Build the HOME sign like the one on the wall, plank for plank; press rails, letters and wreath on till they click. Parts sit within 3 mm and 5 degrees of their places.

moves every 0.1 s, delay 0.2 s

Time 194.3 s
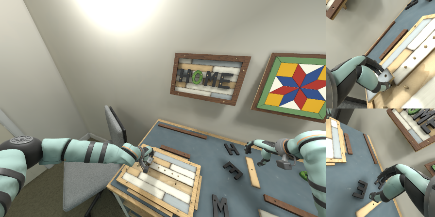C533 R594605319499600500483500599041t513512605i518566606m503567605e609614247 L480641339503600505457506410029t513482604i518440605m503440605e405567295 E500527

hold
hold
hold
hold
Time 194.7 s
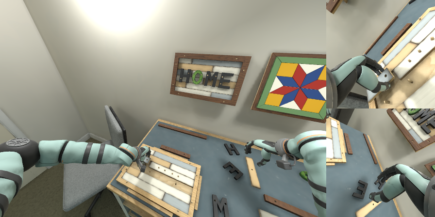C533 R594605319500600500483500599041t513512605i518566606m503567605e609614247 L477642341503600505459505409029t513482604i518440605m503440605e403568294 E500527

L500499500
hold
hold
hold
L500501499499501499500
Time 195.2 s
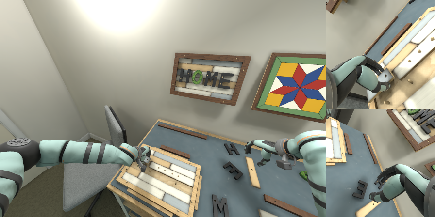C533 R594605319500600500483500599041t513512605i518566606m503567605e609614247 L478642341503600505459505409029t513482604i518440605m503440605e403568294 E500527

L499503499498501499500
L498503499498501500500
L499502499
L500502499
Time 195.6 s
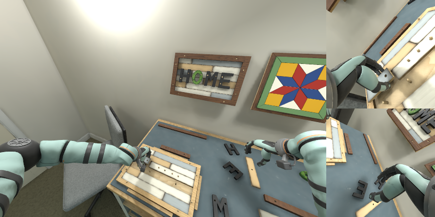C533 R594605319500600500483500599041t513512605i518566606m503567605e609614247 L478644341503600503458504409029t513482604i518440605m503440605e403568294 E500527

L500502499
L499502499
L499502499
hold
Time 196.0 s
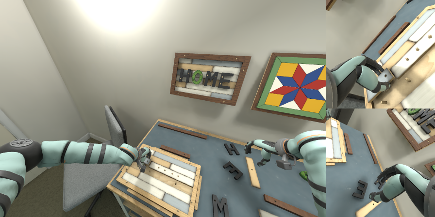C533 R594605319500600500483500599041t513512605i518566606m503567605e609614247 L478645341503600502458503410029t513482604i518440605m503440605e404569294 E500527

hold
hold
L500501499
L500503500499500500500
L499502500
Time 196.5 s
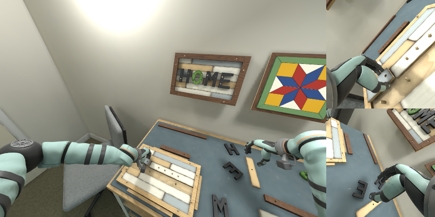C533 R594605319500600500483500599041t513512605i518566606m503567605e609614247 L478646341503600502458503410029t513482604i518440605m503440605e404570294 E500527

hold
L499499499501500502500
L499499499501500503500
hold
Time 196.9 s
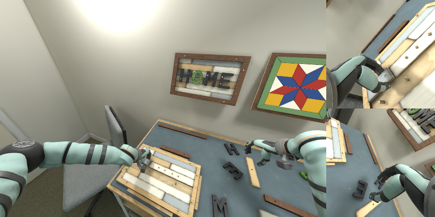C533 R594605319500600500483500599041t513512605i518566606m503567605e609614247 L478647341503600501458502410029t513482604i518440605m503440605e404570294 E500527

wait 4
L499499499
hold
hold
Lt501490498i500506499m500504499
L499498499t500496500i500502500m500502500
Lt500501500i500499500m500499500
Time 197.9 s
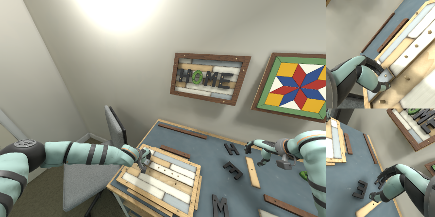C533 R594605319500600500483500599041t513512605i518566606m503567605e609614247 L477647341500600502457502410029t513482604i518440605m503440605e405570295 E500527

L499498499t500501500i500499500m500499500
Lt500502500i500498500m500498500
L498498500t500502500i500498500m500497500
L493498502t500505500i500495500m500495500
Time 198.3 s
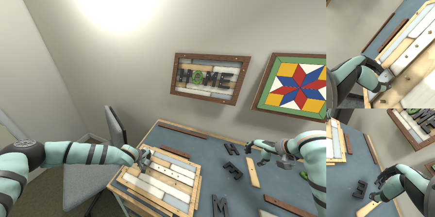C533 R594605319500600500483500599041t513512605i518566606m503567605e609614247 L477647341500600502457502410033t513484605i518439605m503439606e405570295 E500527

L489499503502500499500t500503500
L491501501508500497500
L496502499512500495500
L499500500509500496500
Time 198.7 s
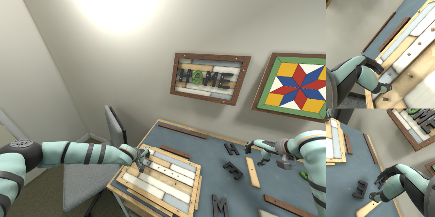C533 R594605319500600500483500599041t513512605i518566606m503567605e609614247 L475647342501600503457503410040t513488605i518435606m503435606e403570294 E500527

L501499503
L502499504
L502499503
L500498500
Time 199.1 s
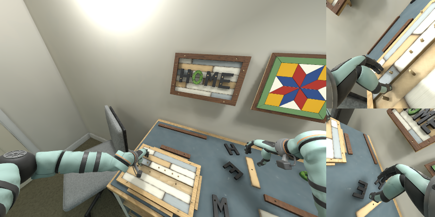C533 R594605319500600500483500599041t513512605i518566606m503567605e609614248 L474648343506599515458516411042t513488605i518434605m503434606e400576290 E500527

L499495497
L499486497498500500500t500497500e499485504
L499476498495500502500
L499477499491500504500t500499500
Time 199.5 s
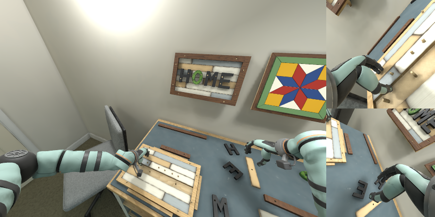C533 R594605319500600500483500599041t513512605i518566606m503567605e609614247 L474647343506599515458516411043t513489605i518434605m503434606e400576290 E500527

L500482500489500505500
L500489500492500503500
hold
hold
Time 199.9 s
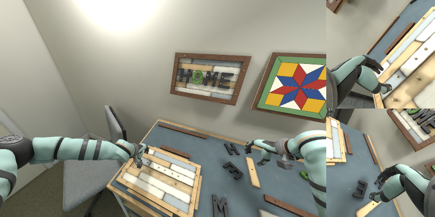C533 R594605319500600500483500599041t513512605i518566606m503567605e609614247 L474639343501600503457503410042t513488605i518434605m503434606e402563294 E500527

hold
R507509503501491500500t500495500i499506500m501505500 L489493495500498500500
R516521509501480500500t500492500i499509500m501508500 L476486490500497500500
R524532513500471501500e480511511 L464480486500496500500
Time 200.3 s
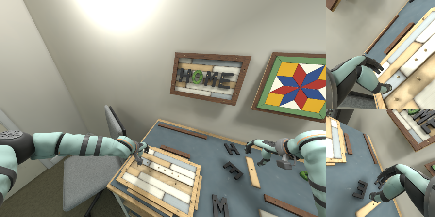C533 R594605319500600500483500599041t513512605i518566606m503567605e609614247 L474638343500600500457500409042t513488605i518434605m503434606e402561295 E500527

R530541517500463500500t500495500m500504500e484504519 L454476483500495500500
R533545519501459500500e493494526 L450474481500495501500
R535545519502460500500e499484534 L449474480500494501500
R533542518502467500500 L448474480499494500500
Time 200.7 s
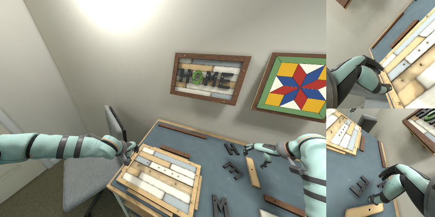C533 R604619325498600499443499582057t513505605i517575606m504574605e602618252 L459630338500600501463501407042t513488605i518434605m503434606e390554285 E500527

R529537516501475499500 L448473480499494500500
R523527512501485498500 L448473480499494500500
R516517509501494498500 L448473480500494500500
R509508504 L450474481500494501500
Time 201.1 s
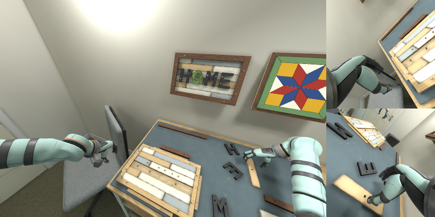C533 R619639333496600500410496544058t513504605i517575606m504574605e602609267 L437619329500600501472501404042t513488605i518434605m503434606e376543265 E500527

L454476482499495501500
L464481486499496500500
L476487491500497500500
L488493496
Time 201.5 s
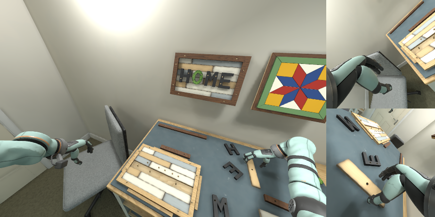C533 R623645336497600501408497539058t513504605i517575606m504574605e603604272 L415608321500600500480500402042t513488605i518434605m503434606e370536242 E500527

hold
hold
hold
hold
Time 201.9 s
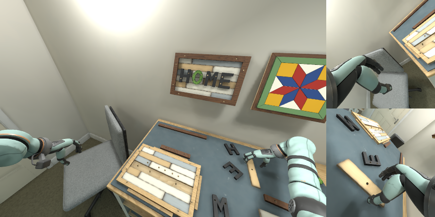C533 R623645336498600501408498539058t513504605i517575606m504574605e603604272 L409604319500600501483500402042t513488605i518434605m503434606e370534236 E500527

hold
hold
R500498499 L500499498
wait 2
R500502499t500502500i500499500m500497500 L500498499
R500506499500499500500t500504500i500497500m500495500
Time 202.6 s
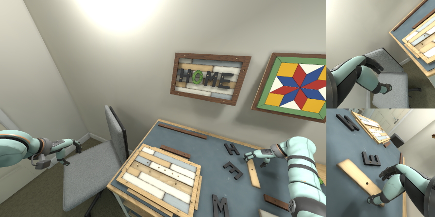C533 R623645336498600501408498539058t513504605i517575606m504574605e603604272 L409605319500600500483500402042t513488605i518434605m503434606e370534235 E500527

R499509499t500504500m500495500
R499511499t500504500i500497500m500495500
R500509499t500504500i500497500m500495500
R500504499t500504500i500496500m500495500
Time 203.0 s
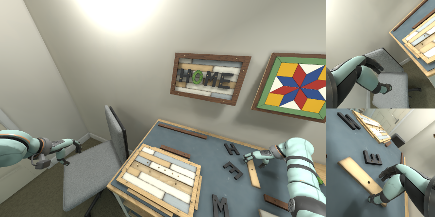C533 R623648336498600500408498538052t513507605i517573606m504570605e603603273 L409604319500600500483500402042t513488605i518434605m503434606e370534235 E500527

R500501499t500504500m500495500
Rt500504500i500496500m500495500
Rt500504500i500495500m500495500
Rt500504500m500495500
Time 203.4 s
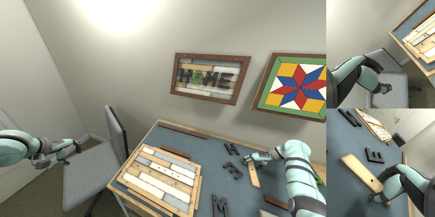C533 R623651336498600500408498538043t513511605i517569606m504564605e603603273 L409604319500600500483500402042t513488605i518434605m503434606e370534235 E500527

Rt500504500i500495500m500495500
Rt500505500i501494500m500495500
Rt500499500i501494500m500501500
Rt500499500i500494500m500501500
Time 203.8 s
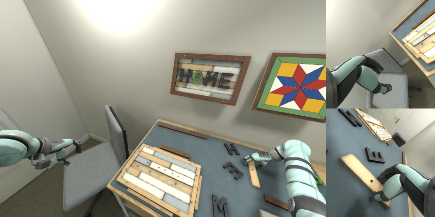C533 R623651336498600500408498538035t513515605i517564606m504559605e603603273 L409604319500600500483500402042t513488605i518434605m503434606e370534235 E500527

Ri500493500
Rt500508499i500497499m500497499
Rt501514498i500495498m500495499
Rt501519496i499493497m500494498
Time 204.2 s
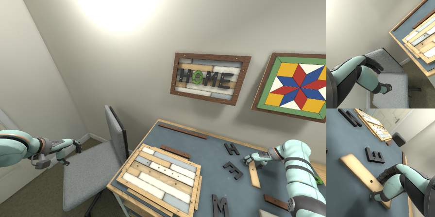C533 R623651336498600500408498538033t513513605i518558606m504560606e603603273 L409604319500600500483500402042t513488605i518434605m503434606e370534236 E500527

Rt502516497
Ri499491498
Ri500491498
Ri500492498
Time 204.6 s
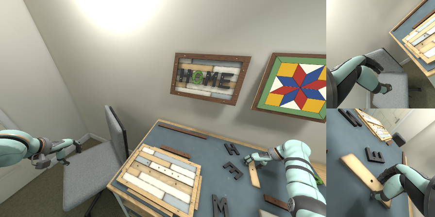C533 R623651336498600500408498538029t513516605i517558605m504558605e603603273 L409604319500600500483500402042t513488605i518434605m503434606e370534235 E500527

Rt500514497
hold
hold
hold
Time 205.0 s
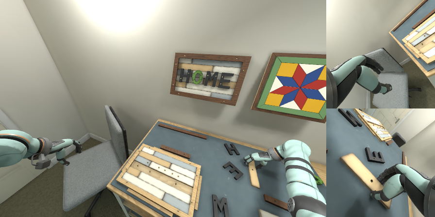C533 R623651336498600500408498538030t513516605i518558605m503558605e603603273 L409604319500600500483500402042t513488605i518434605m503434606e370534235 E500527

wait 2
R499488499
R499478499
R500478498
R500481498
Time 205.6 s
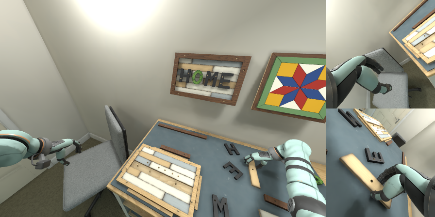C533 R623649336498600501408498538030t513516605i518558605m503558605e603603273 L409604319500600500483500402042t513488605i518434605m503434606e370534235 E500527

R500488499
hold
R500498499
hold
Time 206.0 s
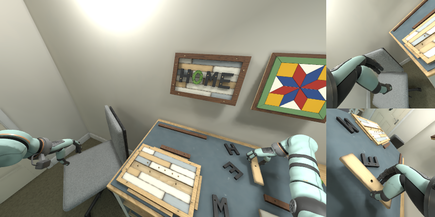C533 R623642336498600501408498538030t513516605i518558605m503558605e604603272 L409604319500600500483500402042t513488605i518434605m503434606e370534236 E500527

B500501499
B498508495
B496521487
B493534477
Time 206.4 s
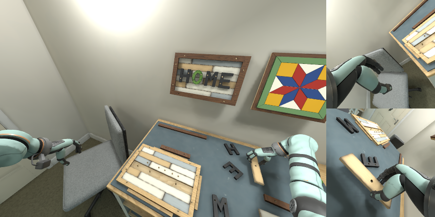C533 R623642336498600500408498538030t513516605i518558605m503558605e604603272 L408604319499600500483500402042t513488605i518434605m503434606e370534235 E500527

B491545469
B490553465
B489556463
B489554464
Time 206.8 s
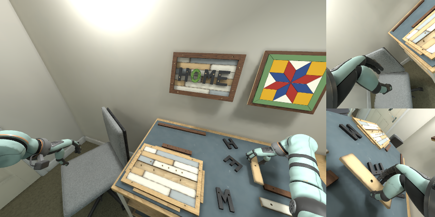C533 R622642336498600500408498538030t513516605i518558605m503558605e604604274 L407604318499600500483500402042t513488605i518434605m503434606e371534234 E500527

B491548468
B493538474
B495526482
B497512492
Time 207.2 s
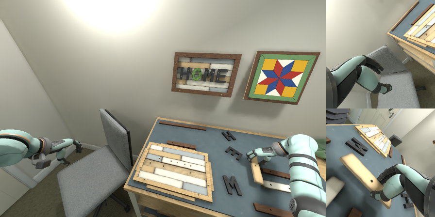C533 R624641336498600501408498538030t513516605i518558605m503558605e607603275 L409605319500600501483501402042t513488605i518434605m503434606e374534236 E500527

hold
hold
hold
hold
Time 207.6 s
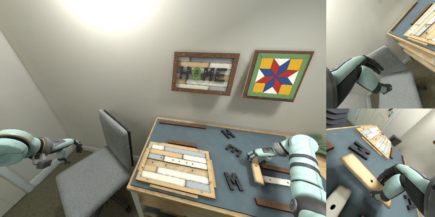C533 R624641336498600500408498538030t513516605i518558605m503558605e605603273 L409604319500600500483500402042t513488605i518434605m503434606e371534236 E500527

hold
hold
hold
hold
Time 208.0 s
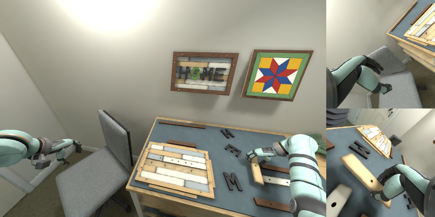C533 R623641336498600500408498538030t513516605i518558605m503558605e604603272 L409605319500600500483500402042t513488605i518434605m503434606e370534235 E500527

R487499498500507500500
R471497497500516500500
R455496495500524500500
R443496494499529501500e461542471
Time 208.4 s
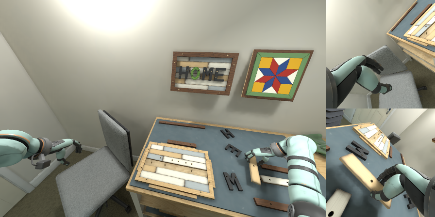C533 R619642336498600500411498545030t513516605i518558605m503558605e602606270 L408604319499600500483500402042t513488605i518434605m503434606e369534235 E500527

R438496493499532501500e452538474
R437496494500533501500
R438496494500533501500e462522471
R439496494499533501500e479514470
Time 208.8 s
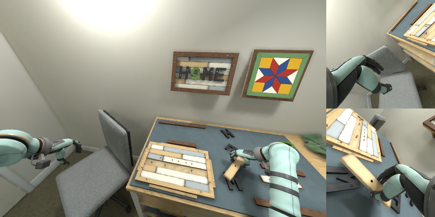C533 R594640333499600500440499580030t513516605i518558605m503558605e586624258 L409604319500600500483500402042t513488605i518434605m503434606e370534236 E500527

R439496494500533501500e487509477
R439497494500532502500e487506487
R443500494500528502500e486504496
R449504495500523501500e487502502
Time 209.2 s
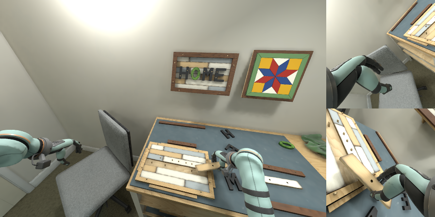C533 R566639331499600501487499599030t513516605i518558605m503558605e574631246 L409605319500600500483500402042t513488605i518434605m503434606e370534236 E500527

R462508496500514501500e495500504
R475509497500506501500e502499503
R489506498e503499502
Re502499501
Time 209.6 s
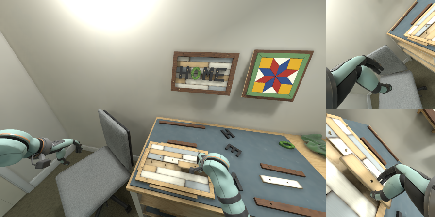C533 R546642329498600501516499599030t513516605i518558605m503558605e570632245 L409605319500600500483500402042t513488605i518434605m503434606e371534236 E500527

R501499499
hold
hold
hold
hold
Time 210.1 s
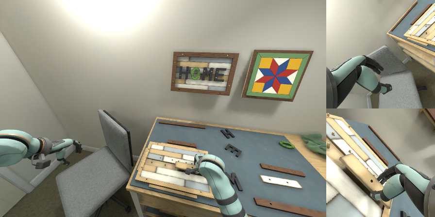C533 R544643329497600501517499599030t513516605i518558605m503558605e570632246 L409605319500600500483500402042t513488605i518434605m503434606e370534236 E500527

R502500500
hold
hold
R501498499
hold
